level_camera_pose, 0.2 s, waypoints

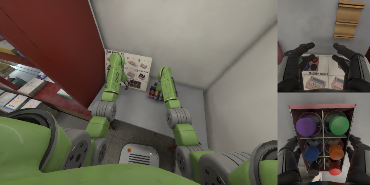R 177 691 461, 0 100 0, -26 0 -97, 126, tips 18 -71 147, 18 71 147, -18 71 147, -18 -71 146. L -133 607 480, 0 100 0, -97 0 26, 47, tips 19 32 147, 18 -32 147, -18 -32 147, -18 32 147. Base. Camera 719, 0 83 56, 100 0 0
R544673365500600500474500403126t500500500i500500500m500500500r500500500 L467652370500600500403500526047t500500500i500500500m500500500r500500500 B500500500

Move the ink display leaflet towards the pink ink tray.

R544672365i500499500m500499500 L467652370499600500403499526047
